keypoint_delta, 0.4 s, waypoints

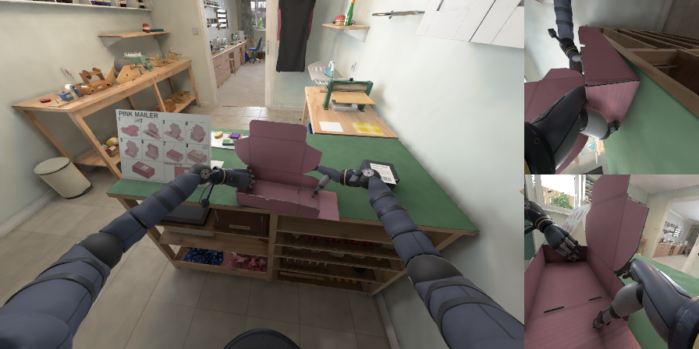R 184 509 516, -66 75 1, -49 -44 75, 96, tips 17 -10 124, 20 102 125, 4 105 125, -13 105 121, -28 103 103. L -68 524 536, 17 68 71, -97 0 24, 11, tips 14 -34 124, 21 -58 124, 4 -61 125, -12 -57 122, -28 -59 109. Base. Head 2 42. Camera 550, 0 67 75, 100 0 0

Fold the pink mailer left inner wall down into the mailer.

R503510504501498500504506495t494507501i501498500m500498500r500498500l500498501 L499514502507497501498497503t502494498i500502500m500500499r500500500l500499500 B500500500 E499500
